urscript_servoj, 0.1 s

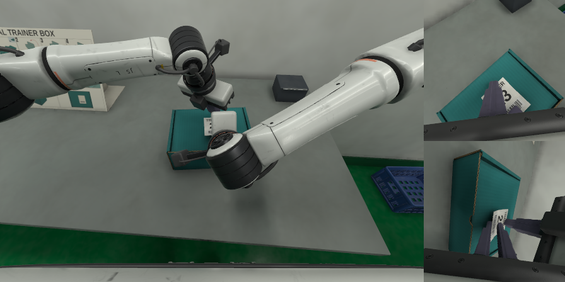R joints 103 13 -113 127 -138 88 29, 463 -17 123, 77 5 -64, 64 4 77, 14. L joints 91 19 -89 94 -107 73 46, 542 -16 120, 36 -22 -91, -52 -85 0, 0. Torso joints 322. Base. Head 0 52. Camera 145 0 485, 62 0 -78, 0 -100 0
servoj([1.7950, 0.2274, -1.9650, 2.2185, -2.4158, 1.5407, 0.5067]) # right
rq_move(227) # right
servoj([1.5829, 0.3385, -1.5617, 1.6376, -1.8668, 1.2665, 0.7953]) # left
rq_move(255) # left
set_torso([0.322])
set_base([0.000, 0.000, 0.0000])
set_head([0.0013, 0.9007])

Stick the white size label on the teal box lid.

servoj([1.7995, 0.2236, -1.9540, 2.2380, -2.4037, 1.5603, 0.5166]) # right
servoj([1.5792, 0.3370, -1.5646, 1.6340, -1.8673, 1.2641, 0.7930]) # left
set_base([0.000, 0.000, 0.0001])
